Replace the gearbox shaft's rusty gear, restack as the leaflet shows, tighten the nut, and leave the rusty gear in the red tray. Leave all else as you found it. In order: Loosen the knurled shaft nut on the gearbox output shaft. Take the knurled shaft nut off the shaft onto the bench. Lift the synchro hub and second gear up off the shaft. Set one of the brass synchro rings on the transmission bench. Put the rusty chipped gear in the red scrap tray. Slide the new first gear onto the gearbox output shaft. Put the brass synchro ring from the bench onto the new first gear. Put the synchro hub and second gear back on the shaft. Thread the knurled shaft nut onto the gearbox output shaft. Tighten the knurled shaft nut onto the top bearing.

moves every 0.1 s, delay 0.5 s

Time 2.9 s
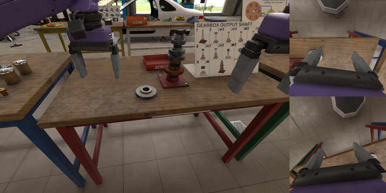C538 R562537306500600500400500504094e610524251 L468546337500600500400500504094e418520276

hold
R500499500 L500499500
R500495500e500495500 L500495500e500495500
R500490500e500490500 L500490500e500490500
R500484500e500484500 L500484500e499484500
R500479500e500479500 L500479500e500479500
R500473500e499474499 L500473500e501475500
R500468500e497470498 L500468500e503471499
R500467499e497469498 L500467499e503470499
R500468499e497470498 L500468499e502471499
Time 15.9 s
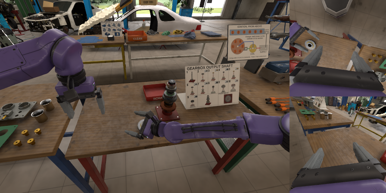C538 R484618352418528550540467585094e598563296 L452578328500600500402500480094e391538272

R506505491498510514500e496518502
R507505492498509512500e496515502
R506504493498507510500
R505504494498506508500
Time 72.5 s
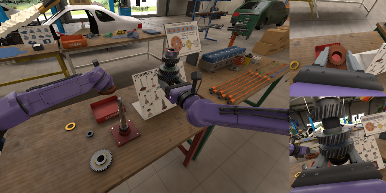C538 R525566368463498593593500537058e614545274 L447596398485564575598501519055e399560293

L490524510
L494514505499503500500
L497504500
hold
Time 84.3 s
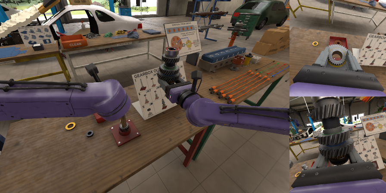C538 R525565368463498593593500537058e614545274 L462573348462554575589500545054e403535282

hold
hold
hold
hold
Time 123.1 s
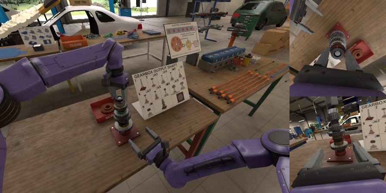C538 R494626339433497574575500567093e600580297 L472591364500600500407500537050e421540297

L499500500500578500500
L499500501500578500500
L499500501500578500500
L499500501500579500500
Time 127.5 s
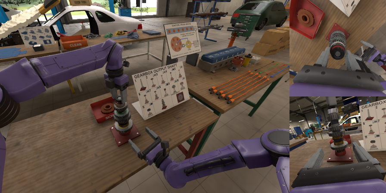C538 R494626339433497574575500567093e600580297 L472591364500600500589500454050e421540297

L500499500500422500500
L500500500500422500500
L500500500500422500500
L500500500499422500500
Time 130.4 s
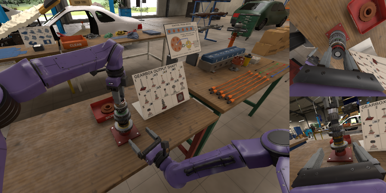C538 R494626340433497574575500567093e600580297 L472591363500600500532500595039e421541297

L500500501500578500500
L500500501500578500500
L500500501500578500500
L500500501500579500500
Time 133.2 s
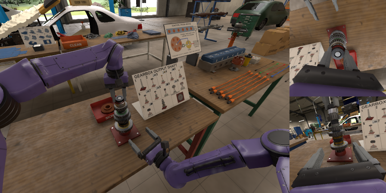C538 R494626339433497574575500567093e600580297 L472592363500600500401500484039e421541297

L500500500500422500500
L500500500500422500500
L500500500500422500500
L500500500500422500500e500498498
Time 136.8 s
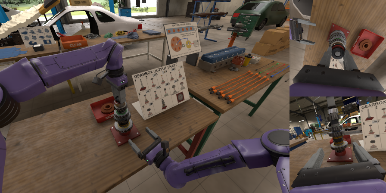C538 R494626340433497574575500567093e600580297 L472591364500600500438500579039e421540297

L499500501500579500500
L499500501500579500500
L499500501500578500500
L499500501500578500500
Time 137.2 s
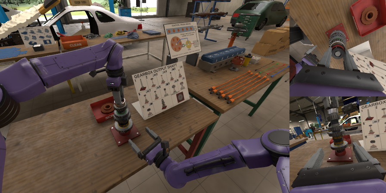C538 R494626340433497574575500567093e600580297 L472591363500600500521500598039e421540297

L499500501500578500500
L500500501500578500500
L500500501500578500500
L500500501500579500500
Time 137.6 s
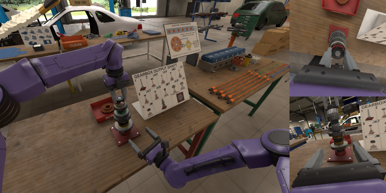C538 R494626340433497574575500567093e600580297 L472591363500600500589500545039e421540297

L500500501500579499500
L500500501500579499500
L500500501500578499500
L500500501500578499500
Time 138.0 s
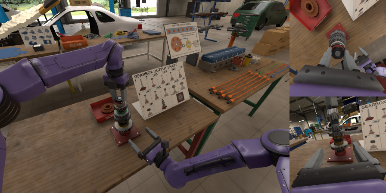C538 R494626340433497574575500567093e600580297 L472591363500600500592500460039e421540297

L500500501500578500500
L500500500500579500500
L500500500500579500500
L500500500500579500500
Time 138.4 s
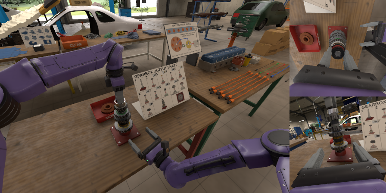C538 R494626340433497574575500567093e600580297 L472591364500600500527500404039e421540297

L500501500500574500500
L500500500500554500500
hold
hold
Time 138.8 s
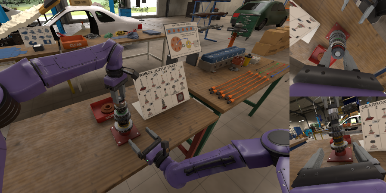C538 R494626339433497574575500567093e600580297 L472591364500600500443500418039e421540297

L500500500500503500500
hold
hold
hold
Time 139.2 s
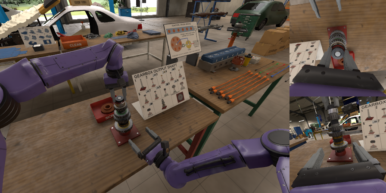C538 R494626339433497574575500567093e600580297 L472592364500600500402500479039e421540297

hold
hold
L500501500
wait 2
L500501500500475500511
L500501500500451500500
L500501500500430500500
L500500500500424500500
L500500499500422500500
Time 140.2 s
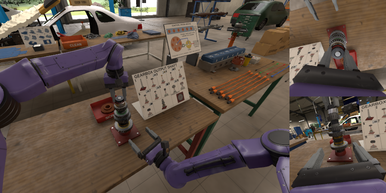C538 R494626340433497574575500567093e600580297 L472592364500600500401500485039e421540297

L500500499500421500500
L500500500500421500500
L500500500500421500500
L500500500500421500500
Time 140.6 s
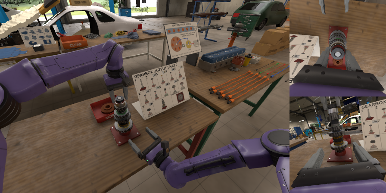C538 R494626339433497574575500567093e600580297 L472592364500600500416500446050e421541297

L500500500500421500500
L500500500500421500500e500497498
L500500500500421500500
L500500500500421500500
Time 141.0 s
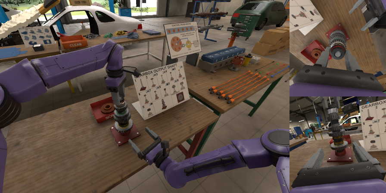C538 R494626339433497574575500567093e600580297 L472592364500600499488499401050e421541297

L500500500500422500500
L500500500500422500500
L500499500500421500500
L500499500500421501500
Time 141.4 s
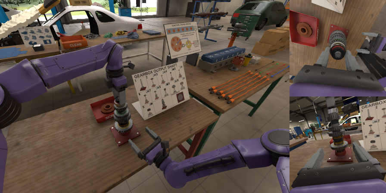C538 R494626339433497574575500567093e600580297 L472592364500600499570499428050e421541297

L500499500500425501500
L500500500500446500500
L500500500500470500500
hold
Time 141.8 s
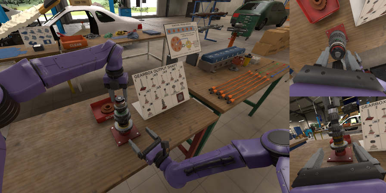C538 R494626339433497574575500567093e600580297 L472592364501600500600499509050e421541297

hold
hold
hold
L500500499500522500460
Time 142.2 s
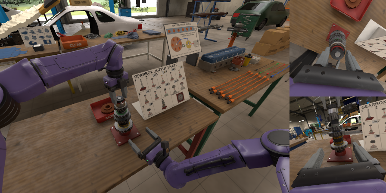C538 R494626339433497574575500567093e600580297 L472592364500600500561500579050e421540297

L500500499500544500460
L500500500500563500462
L500500500500569500500
L500500500500571500500
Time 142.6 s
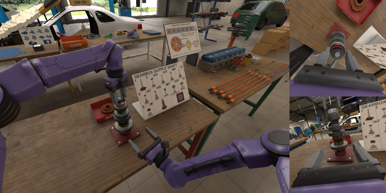C538 R494626339433497574575500567093e600580297 L472592364500600500553500585050e421540297

L500500500500571500500
L500500500500571500500
L500500500500571500500
L500500500500571500500
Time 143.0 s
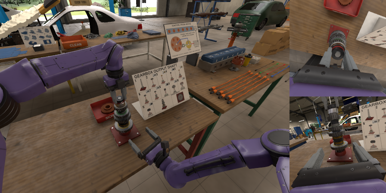C538 R494626339433497574575500567093e600580297 L472592363500600500586500552038e421540297

L500500500500570500500
L500500500500570500500
L500500500500567500500
L499500500500549500500
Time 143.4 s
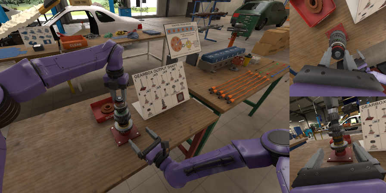C538 R494626339433497574575500567093e600580297 L472592364500600500597500475038e421541297

L499500500500528500500
hold
hold
hold
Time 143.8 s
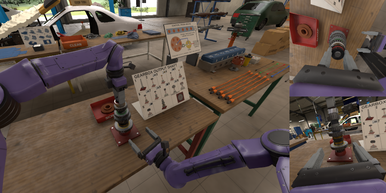C538 R494626339433497574575500567093e600580297 L472592364500600500550500413038e421541297

hold
L499500500500510500500
L499500500500519500500
L499500500500527500500
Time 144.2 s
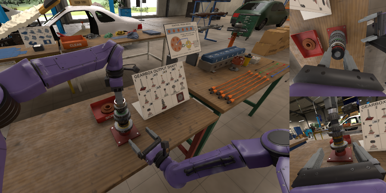C538 R494626339433497574575500567093e600580297 L472592363500600500519500402038e421541297

L499500500500530500500
L500500500500531500500
L500500500500530500500
L500500500500522500500
L500500500500513500500
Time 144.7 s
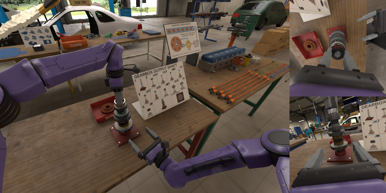C538 R494626339433497574575500567093e600580297 L472592363500600500512500401038e421541297

hold
hold
hold
L500500500500500500531
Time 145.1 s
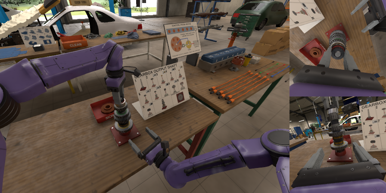C538 R494626339433497574575500567093e600580297 L472592363500600500479500402040e421541297

hold
hold
hold
L500499500500500500505
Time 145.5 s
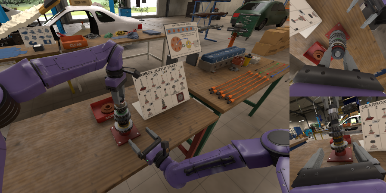C538 R494626339433497574575500567093e600580297 L472592364500600500469500405039e421541297

L500495500
L500490500500500500512
L500481499
L498473498500500500507
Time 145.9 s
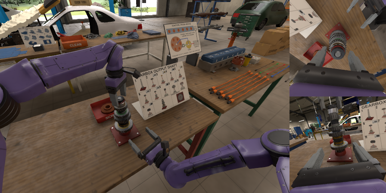C538 R494626339433497574575500567093e600580297 L472592364500600500469500405070e421541297

L494469495
L487469491
L479473485
L470478480
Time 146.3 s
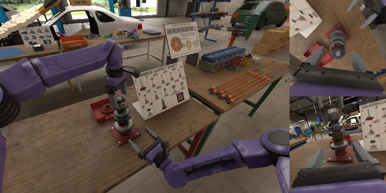C538 R494626339433497574575500567093e600580297 L472591364500600500469500405087e421540297

L462483475
L457486472
L456488471
L459490472
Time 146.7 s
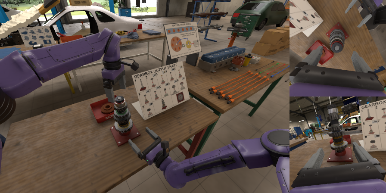C538 R494626339433497574575500567093e600580297 L471582362500600500469500405094e422536295

L465492476
L472494480
L480495486
L487497491
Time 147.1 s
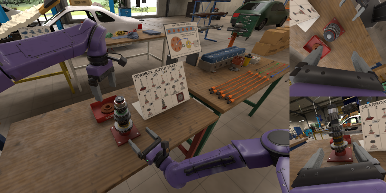C538 R494626339433497574574500567093e600580297 L460575355500600501469501405094e411533287

L493498495
hold
hold
hold
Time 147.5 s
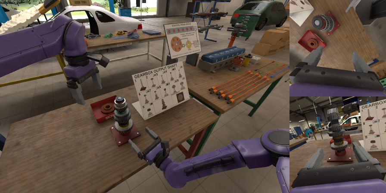C538 R494626340433497574574500567093e600580297 L448573347500600501469501405094e401533279

hold
hold
hold
hold
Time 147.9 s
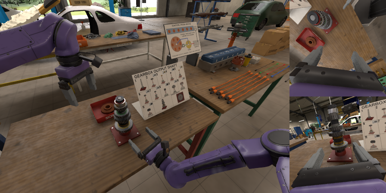C538 R494626339433497574575500567093e600580297 L444572345500600500469500405094e398533276

hold
hold
hold
hold
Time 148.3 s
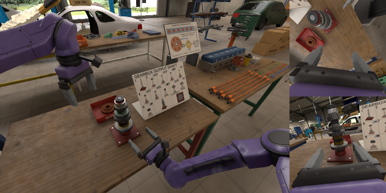C538 R494626339433497574575500567093e600580297 L444572345500600500469500405094e398533276

hold
hold
hold
hold
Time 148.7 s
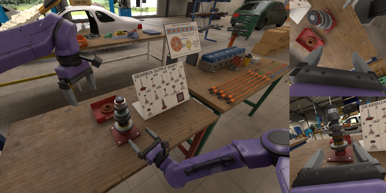C538 R494626339433497574575500567093e600580297 L444572345500600500469500405094e398533276

done
